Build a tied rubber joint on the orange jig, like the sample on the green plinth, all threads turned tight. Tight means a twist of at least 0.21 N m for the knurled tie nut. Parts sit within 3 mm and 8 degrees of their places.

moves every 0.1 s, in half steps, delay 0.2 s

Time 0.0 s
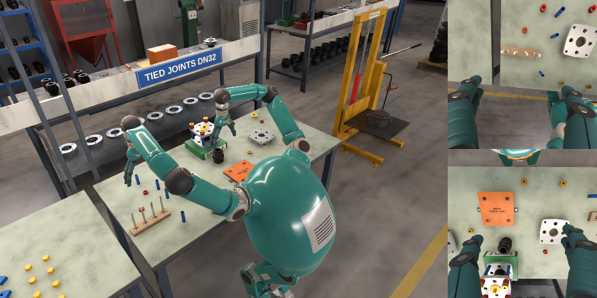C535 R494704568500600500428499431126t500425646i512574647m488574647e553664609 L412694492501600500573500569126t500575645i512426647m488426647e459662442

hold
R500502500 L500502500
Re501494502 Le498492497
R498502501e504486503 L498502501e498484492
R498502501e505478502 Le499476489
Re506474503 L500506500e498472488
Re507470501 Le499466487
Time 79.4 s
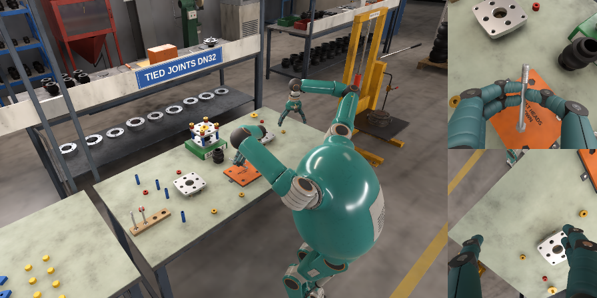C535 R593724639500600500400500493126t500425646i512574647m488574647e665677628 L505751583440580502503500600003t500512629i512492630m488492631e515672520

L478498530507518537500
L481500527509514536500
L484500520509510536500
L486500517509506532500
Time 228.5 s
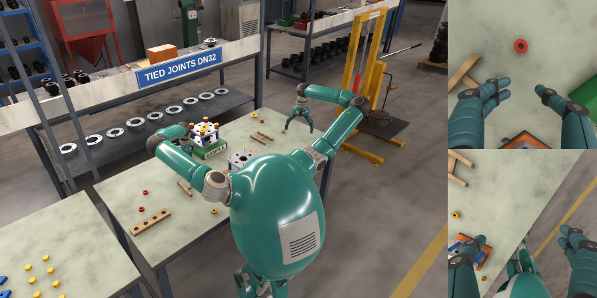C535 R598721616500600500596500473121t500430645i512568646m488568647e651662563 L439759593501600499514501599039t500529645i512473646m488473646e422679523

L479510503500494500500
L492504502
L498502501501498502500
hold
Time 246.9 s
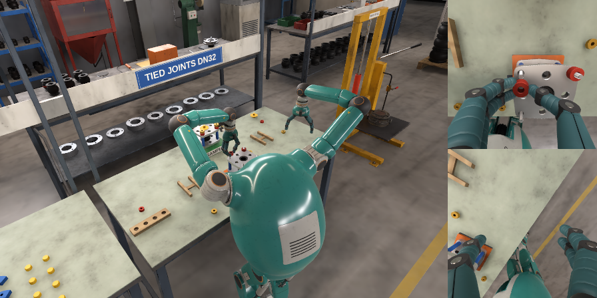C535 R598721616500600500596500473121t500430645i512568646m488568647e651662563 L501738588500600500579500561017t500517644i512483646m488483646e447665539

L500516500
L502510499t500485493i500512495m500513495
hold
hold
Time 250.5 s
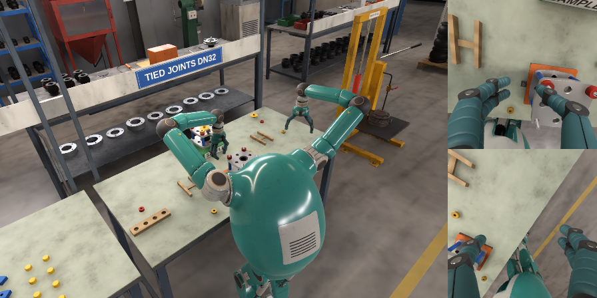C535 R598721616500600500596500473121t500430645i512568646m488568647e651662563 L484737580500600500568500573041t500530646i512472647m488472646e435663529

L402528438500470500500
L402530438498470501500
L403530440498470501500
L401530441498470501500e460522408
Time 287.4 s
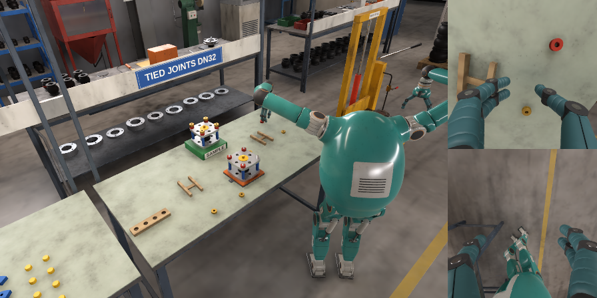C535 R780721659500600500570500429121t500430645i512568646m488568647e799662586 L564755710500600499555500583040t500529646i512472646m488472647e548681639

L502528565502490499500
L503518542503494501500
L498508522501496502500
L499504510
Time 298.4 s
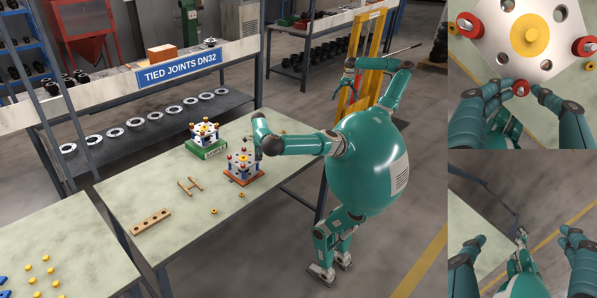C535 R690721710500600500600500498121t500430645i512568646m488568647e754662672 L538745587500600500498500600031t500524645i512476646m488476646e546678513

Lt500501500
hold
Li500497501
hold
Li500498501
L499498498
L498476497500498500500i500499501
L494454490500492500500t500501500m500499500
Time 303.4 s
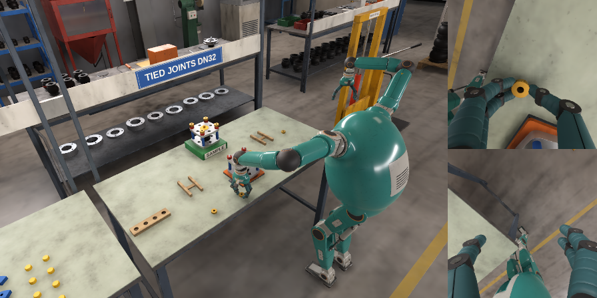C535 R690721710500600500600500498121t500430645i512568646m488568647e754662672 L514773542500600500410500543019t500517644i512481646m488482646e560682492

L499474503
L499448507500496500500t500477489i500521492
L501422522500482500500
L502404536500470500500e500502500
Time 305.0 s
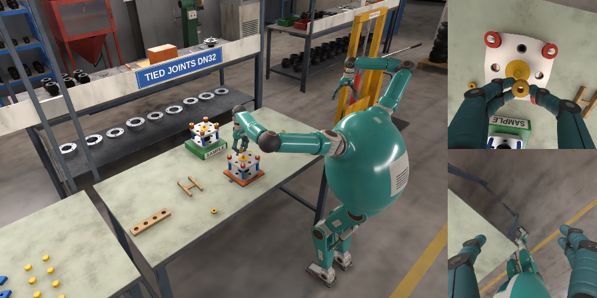C535 R690721710500600500600500498121t500430645i512568646m488568647e754662672 L515735591500600500439500421019t500517644i512481646m488482646e543677519

L502508558502452499500t500479490m500518493
L502504536503470501500i500519492
L500502516501484502500
L500500509500492500500
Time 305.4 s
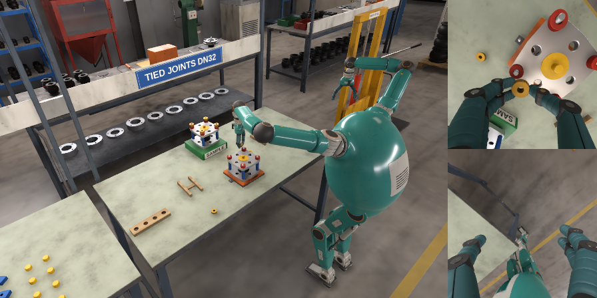C535 R690722710500600500600500498121t500430645i512568646m488568647e754663672 L515737606500600500478500402019t500517644i512481646m488482646e539676535

hold
hold
hold
hold
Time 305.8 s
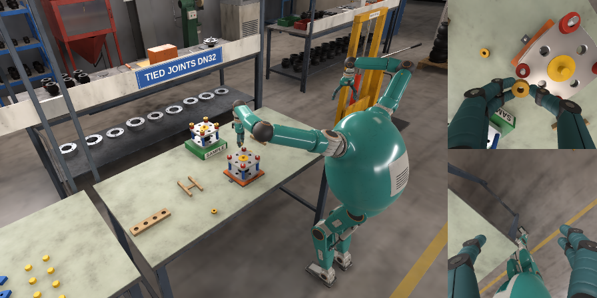C535 R690721710500600500600500498121t500430645i512568646m488568647e754663672 L515737608500600500484500401019t500517644i512481646m488482646e539676537

hold
L514500497
L527500492
L527502492
L521508493
L512514498500498500500
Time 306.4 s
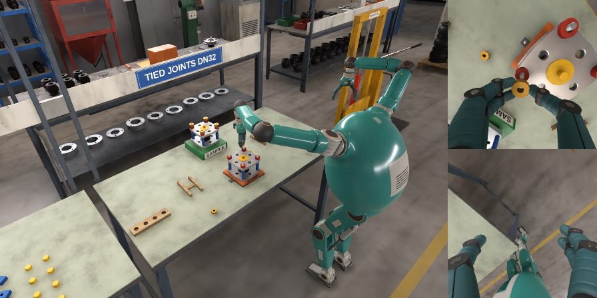C535 R690721710500600500600500498121t500430645i512568646m488568647e754663672 L518737607500600500483500401019t500517644i512481646m488482646e539676535

L502514499
L500508500
hold
hold
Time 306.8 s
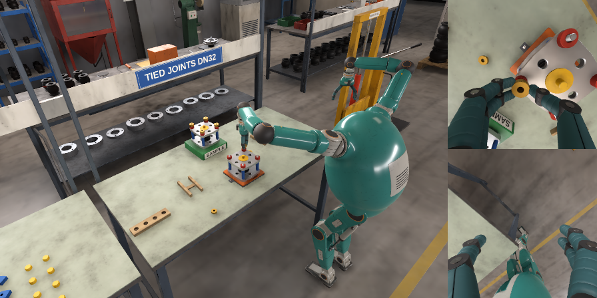C535 R690721710500600500600500498121t500430645i512568646m488568647e754663672 L521740606500600500484500401019t500517644i512481646m488482646e540676534

L499500498500548500500
L499500498500596500500
L499500498500616500500e500500500
L499500498498616501500
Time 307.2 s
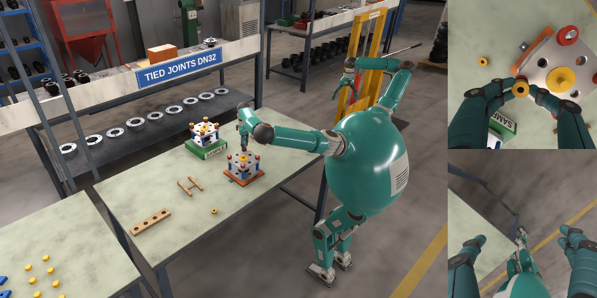C535 R690721710500600500600500498121t500430645i512568646m488568647e754663672 L521740606500600500471500404019t500517644i512481646m488482646e539677534

L499500498499616503500
L499500498501616502500
L499500498500616500500
L499500498498616501500e499502503
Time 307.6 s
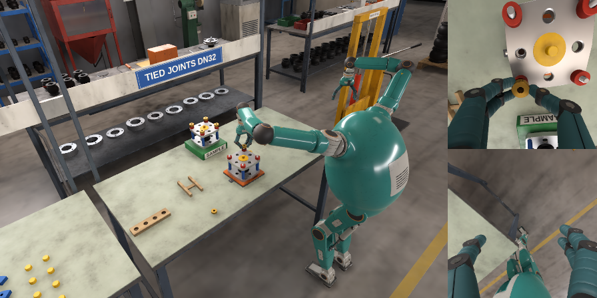C535 R690722710500600500600500498121t500430645i512568646m488568647e754662672 L520740607500600500409500459019t500518644i512481646m488482646e539677534

L499500498499616503500
L499500498499618503500
L499500498501618502500
L499500498501616502500e501498502
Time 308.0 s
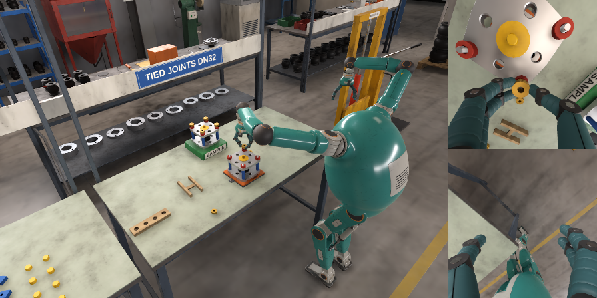C535 R690722710500600500600500498121t500430645i512568646m488568647e754662672 L520740607501600500409500542019t500518644i512481646m488482646e539678534

L498500497501616502500
L499500498499616503500
L499500498499616503500
L499500498501616502500
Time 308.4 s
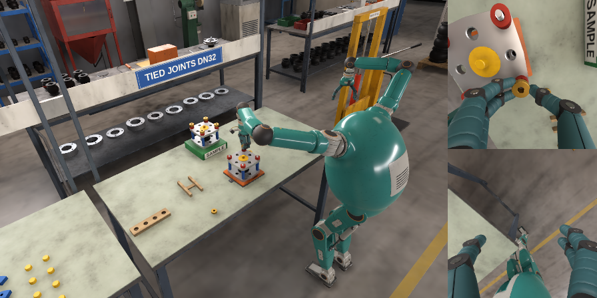C535 R690722710500600500600500498121t500430645i512568646m488568647e754663672 L520740607501600500474500596019t500518644i512481645m488482646e539679534

L499500498500616500500
L499500498500616500500e500500500
L499500498501616502500
L499500498501616502500
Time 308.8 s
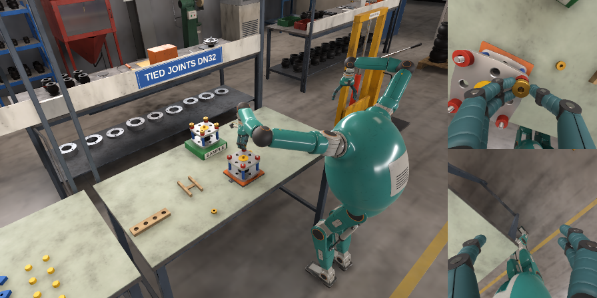C535 R690721710500600500600500498121t500430645i512568646m488568647e754662672 L521740607500600500556500583019t500518644i512481645m488483646e538680534

L499500498501616502500
L500500500501616502500e502502499
L499500498501616502500
L499500498500616500500
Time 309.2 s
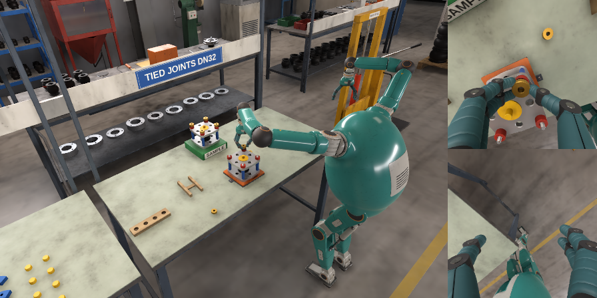C535 R690722710500600500600500498121t500430645i512568646m488568647e754662672 L521740607500600500599500511019t500518644i512481645m488483646e538681534

L499500498500616500500
L500500500500608500500e503498501
L500500500501568502500
L500500500500526500500
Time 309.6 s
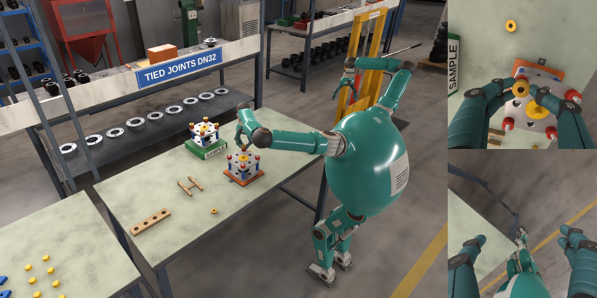C535 R690721710500600500600500498121t500430645i512568646m488568647e754663672 L521740606500600500574500432019t500518644i512481645m488483646e538682534

hold
hold
L500500500500502500500t500483494i500515495m500514495
L500500500500496500500t500494498i500505498m500505498
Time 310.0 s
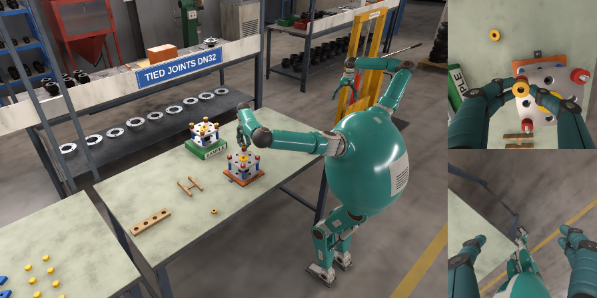C535 R690721710500600500600500498121t500430645i512568646m488568647e754662672 L521740606500600500550500413019t500518644i512481645m488482646e538681534

L500500500500456500500t500501500i500499500m500499500
L500500500500410500500t500502500i500498500m500498500
L500500500500388500500t500503500i500497500m500497500
L500502500499386498500i500497500
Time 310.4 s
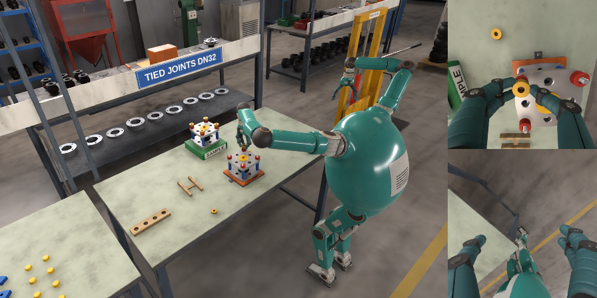C535 R690721710500600500600500498121t500430645i512568646m488568647e754662672 L521740606500600500560500420021t500519645i512481646m488482646e538681534

L500500500499384498500m500498500e504492503
L501500502500384500500i500499500
L501498502500384500500i500501500
L498500501500384500500i500501500
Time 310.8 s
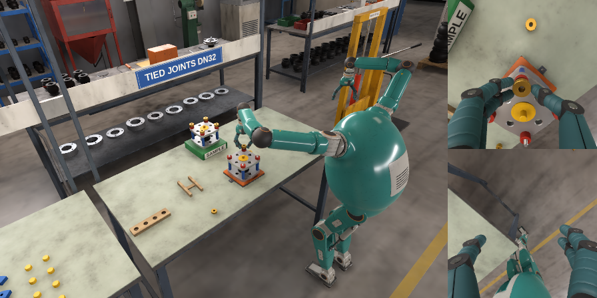C535 R690721710500600500600500498121t500430645i512568646m488568647e754663672 L521741606500600500600500491027t500522645i512477646m488479646e538681534

L498500501500384500500
L498502501500384500500t500500499e502494503
L498500501501384497500
L498500501502386499500t500499499
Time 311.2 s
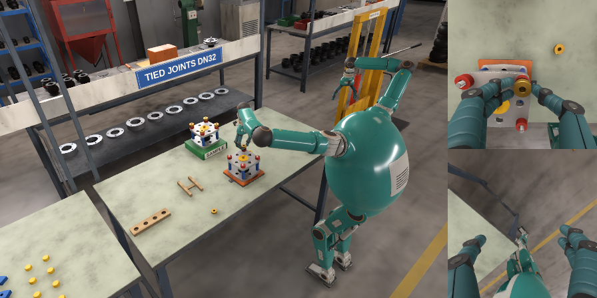C535 R690721710500600500600500498121t500430645i512568646m488568647e754663672 L521740607500600500572500570028t500523645i512478646m488478646e538681534

L497500499500386500500
L497500499499384498500e503492501
L497500499499384498500
L500500500500384500500
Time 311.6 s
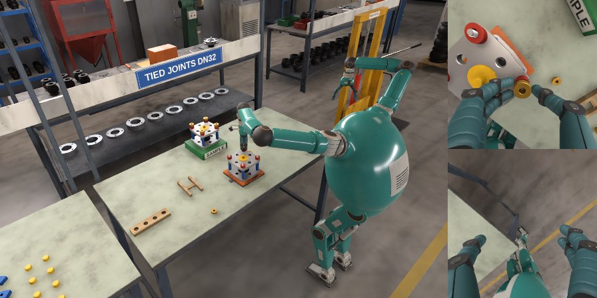C535 R690721710500600500600500498121t500430645i512568646m488568647e754663672 L520741607500600500495500600028t500523644i512478646m488478646e538680534

L500502500500384500500m500499500
L499500498500384500500t500501501i500499500m500498500
L499500498501384497500t500502501e503492498
L501500497501386497500t500503501i500498500
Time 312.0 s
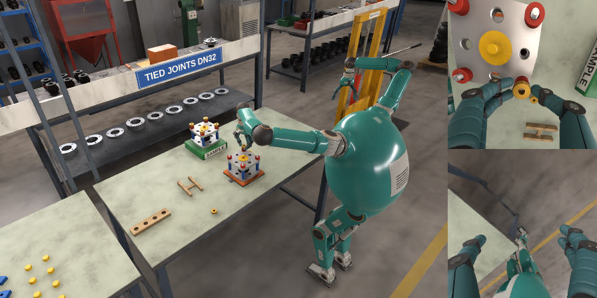C535 R690721710500600500600500498121t500430645i512568646m488568647e754662672 L520741607500600500421500561027t500522644i512478646m488478646e539679534

L501498497500386500500t500502501i500498501
L499500498500384500500
L500500500499384498500m500499501
L502500499499384498500t500496500i500504500m500503500e503492501
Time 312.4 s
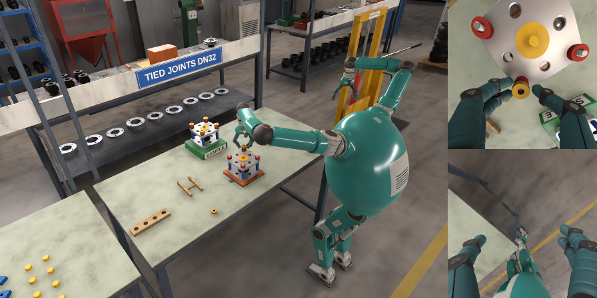C535 R690721710500600500600500498121t500430645i512568646m488568647e754663672 L520741606500600500402500480031t500525645i512477646m488476646e539678534

L502500499500384500500t500495500i500505500m500504500
L502498499502392499500t500495500i500505500m500505500
L500500500502430499500t500499500i500501500m500501500
L499500498500480500500t500493497i500505498m500506498
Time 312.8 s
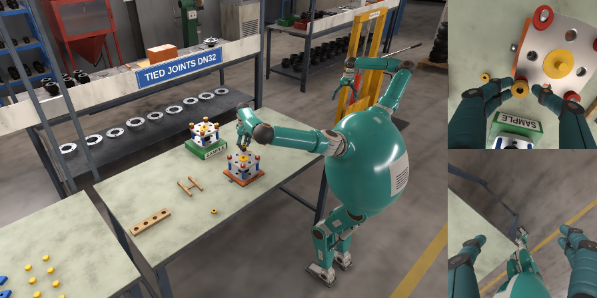C535 R690721710500600500600500498121t500430645i512568646m488568647e754662672 L520740606500600500451500413028t500523645i512478647m488478647e539677534

L497500499498542501500t500485494i500512496m500512496
L498500501500590500500t500486494i500511496m500511496
L498500501500612500500t500487495i500512496m500512496e501498502
L498500501501616502500
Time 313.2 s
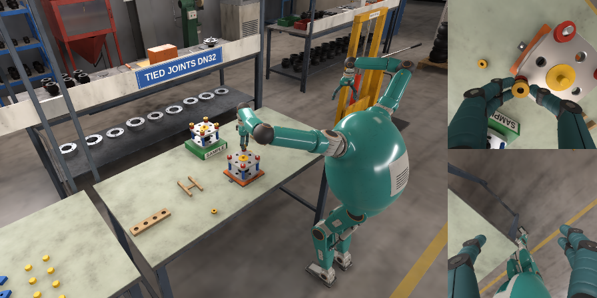C535 R690721710500600500600500498121t500430645i512568646m488568647e754662672 L520741606500600500467500406021t500518644i512480646m488480646e539677534

L498500501501616502500t500485494i500514495m500514495
L500500500498616501500
L500500500498616501500t500484494
L501500502501616502500
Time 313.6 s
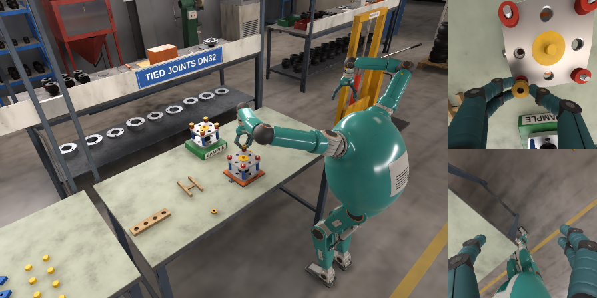C535 R690721710500600500600500498121t500430645i512568646m488568647e754663672 L520741606500600501408500462020t500518644i512481646m488481646e539677534

L500500500501616502500i500514495m500514495e501498502
L502500499500616500500t500483493
L502500499498616501500m500515495
L502500499501616502500t500481492i500515495m500516495
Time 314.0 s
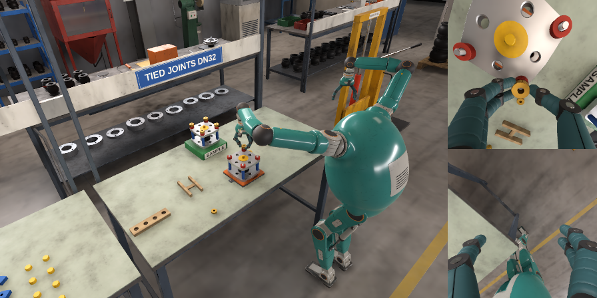C535 R690721710500600500600500498121t500430645i512568646m488568647e754663672 L520741607500600500411500545020t500518644i512481646m488481646e539678534

L502500499501616502500m500515495
L502500499500616500500t500482492i500514495
L502500499498616501500i500513495m500514495e501498502
L501500497499618503500t500483493i500512496m500513496
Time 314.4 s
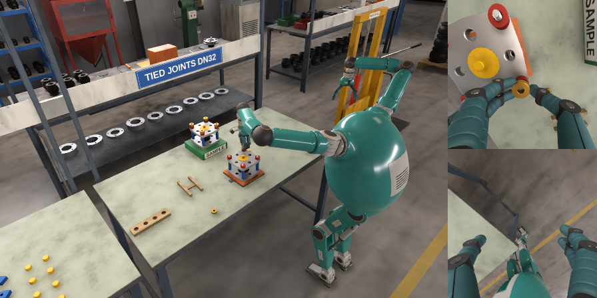C535 R690721710500600500600500498121t500430645i512568646m488568647e754663672 L520741607500600500476500597019t500518645i512482646m488482646e538680534

L501500497501618502500t500484494m500512496
L501500497500616500500
L500500496500616500500t500485494i500511496
L500500496499616503500m500511496e501500497
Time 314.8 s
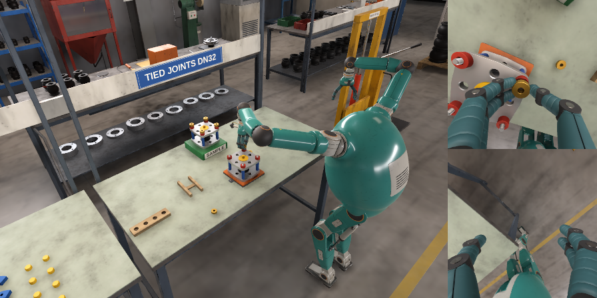C535 R690721710500600500600500498121t500430645i512568646m488568647e754663672 L521741607500600500558500581020t500518645i512482646m488481646e538680534

L500500496499616503500t500486494i500510496
L498500497500616500500m500510497
L498500497500616500500
L498500497501616502500e501500497
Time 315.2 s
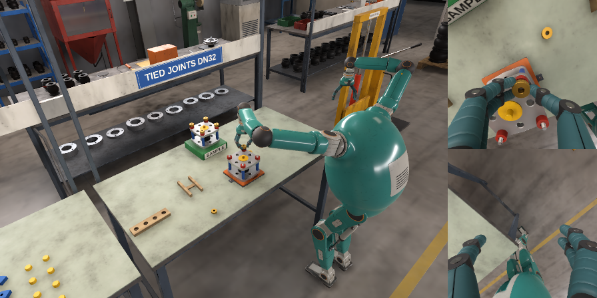C535 R690721710500600500600500498121t500430645i512568646m488568647e754663672 L521741607499600500600501509020t500519645i512482646m488481646e538681534

L498500497501616502500i500511496m500511496
L499500498500608500500t500485494i500512496m500512496
L497500499498568501500
L497500499500526500500
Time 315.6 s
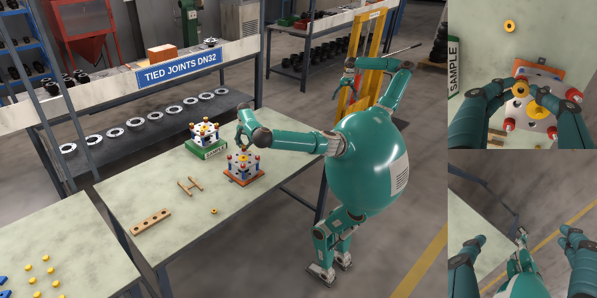C535 R690721710500600500600500498121t500430645i512568646m488568647e754663672 L521741606500600500571500430020t500518645i512481646m488481646e538681533

hold
L499500498500500500500
Lt500489496i500509497m500509497
L500500500500502500500t500496499i500503499m500503499
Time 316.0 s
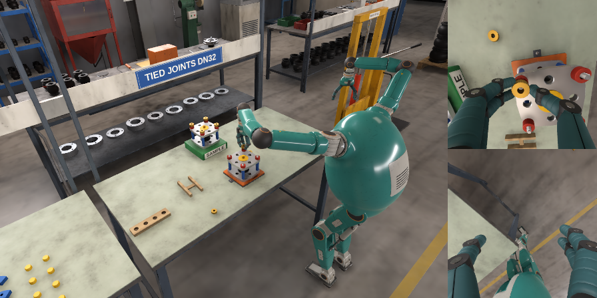C535 R690721710500600500600500498121t500430645i512568646m488568647e754663672 L521741606500600500547500412020t500518644i512481646m488481646e538682533

L500500500500496500500t500501500i500499500m500499500
L500500500500454500500t500502500i500498500m500498500
L500500500500410500500t500503500i500497500m500497500
L500500500500390500500t500503500i500497500m500497500e503494501
L501500502499384498500
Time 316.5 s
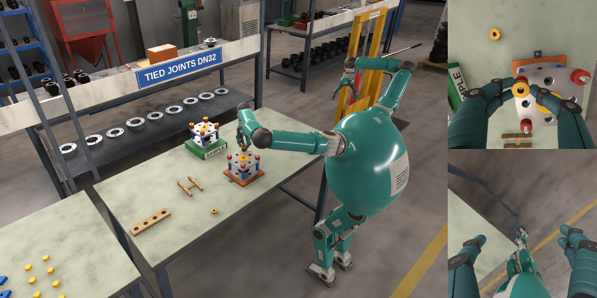C535 R690721710500600500600500498121t500430645i512568646m488568647e754663672 L521741606500600500558500419024t500520645i512480646m488479647e538682533

L502500503501384497500
L501502502502384499500t500502500i500499500m500499500e504494503
L501500502500384500500m500499500
L501498502500382500500t500502500i500499500
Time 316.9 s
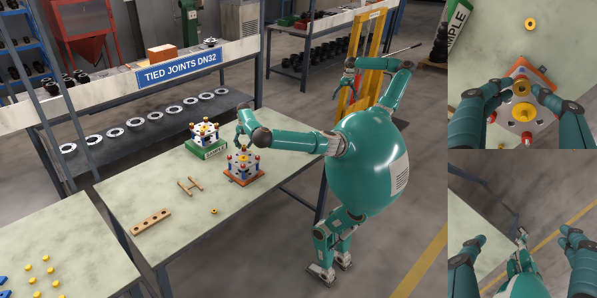C535 R690721710500600500600500498121t500430645i512568646m488568647e754662672 L521741606500600500599500489029t500523645i512477646m488477647e538682534

L498500501499384498500
L498500501499384498500
L498500501500384500500e504492503
L498500501500384500500
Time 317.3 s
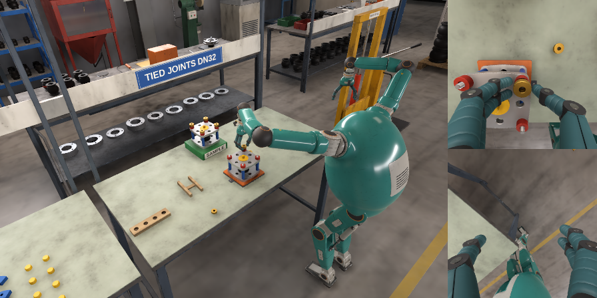C535 R690721710500600500600500498121t500430645i512568646m488568647e754662672 L521741607500600500573500568032t500525645i512476646m488476647e538681534

L498500501500384500500
L498500501500384500500
L499500498502384499500e503492498
L499500498502384499500
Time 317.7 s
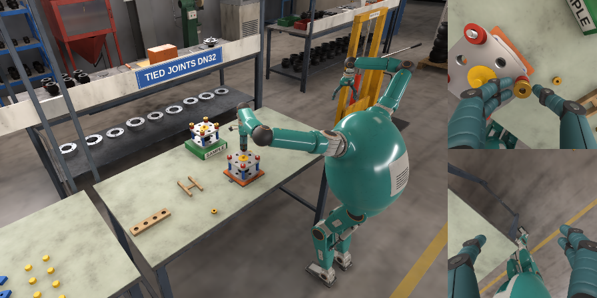C535 R690721710500600500600500498121t500430645i512568646m488568647e754663672 L520741607500600500496500600032t500525645i512476646m488476647e538680535

L499500498499384498500
L499500498499384498500
L499500498499384498500
L499500498500384500500e503492498
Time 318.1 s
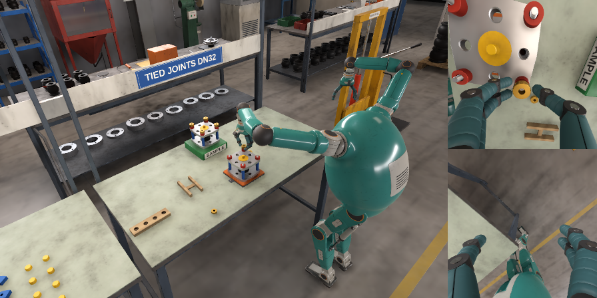C535 R690721710500600500600500498121t500430645i512568646m488568647e754663672 L520741607500600500422500562032t500525645i512476646m488476647e539679534

L500500500500382500500
L502498499502384499500
L502500499501384497500
L501500497499384498500t500497500i500504500m500504500
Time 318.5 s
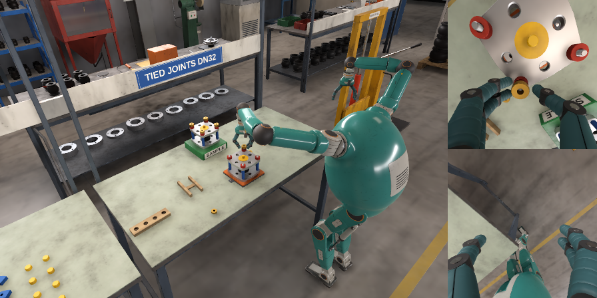C535 R690721710500600500600500498121t500430645i512568646m488568647e754663672 L520741606500600500402500480032t500525645i512476646m488476647e539678534

L500500500499384498500t500496500i500505500m500505500e504490503
L500500500500392500500m500505500
L502500499500430500500t500496501i500501500m500504500
L501500497500478500500t500498499i500503499m500503499
